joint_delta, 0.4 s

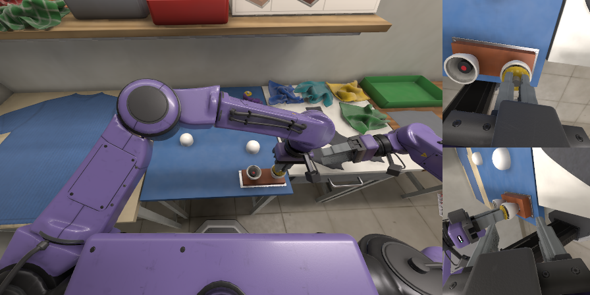R joints 65 102 102 106 2 -96 19, 369 -364 116, 0 87 -50, 0 -50 -87, 60. L joints 114 -20 75 76 -36 -88 116, 339 -208 94, 0 0 -100, 0 -100 0, 12. Torso joints 624. Base. Head 0 57. Camera 120 0 566, 54 0 -84, 0 -100 0

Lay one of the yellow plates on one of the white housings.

L495499495502494508494497 B500500500 E501500
